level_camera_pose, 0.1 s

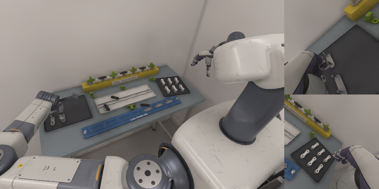R 360 457 747, 0 100 0, -49 0 87, 96, tips 15 -12 123, 21 106 124, 4 106 125, -13 107 122, -28 104 102. L -373 667 554, 0 100 0, 44 0 -90, 34, tips 15 -13 125, 15 -81 126, 6 -43 74, -10 -40 66, -21 -39 59. Base. Camera 712, 5 67 74, 100 -8 0
R590614437500600500451500587096t500500500i500500500m500500500r500500500l500500500 L407667388500600500544500410034t500500500i500500500m500500500r500500500l500500500 B500500500

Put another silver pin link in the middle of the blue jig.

L407670388500600500544500410034
